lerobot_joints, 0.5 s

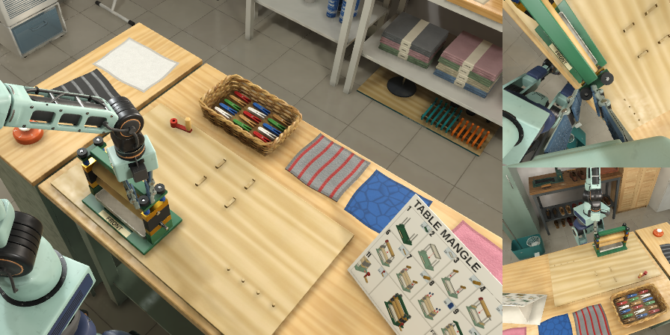R joints 67 -7 36 132 4 54 -83, 290 -145 230, -1 -1 -100, 76 -66 0, 25. Torso joints 414. Base. Camera -270 -619 1253, 58 20 -79, 37 -93 3
{"j1.pos": 66.7, "j2.pos": -7.3, "j3.pos": 36.0, "j4.pos": 132.3, "j5.pos": 4.3, "j6.pos": 53.9, "j7.pos": -82.6, "grip.pos": 18, "t1.pos": 414.4, "forward.pos": 0.0, "left.pos": 0.0, "turn_left.pos": 0.0}

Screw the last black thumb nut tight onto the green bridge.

{"j1.pos": 68.4, "j2.pos": -7.6, "j3.pos": 36.0, "j4.pos": 132.4, "j5.pos": 4.6, "j6.pos": 54.2, "j7.pos": -62.0, "grip.pos": 29, "t1.pos": 414.4, "forward.pos": 0.1, "left.pos": 0.0, "turn_left.pos": 0.0}
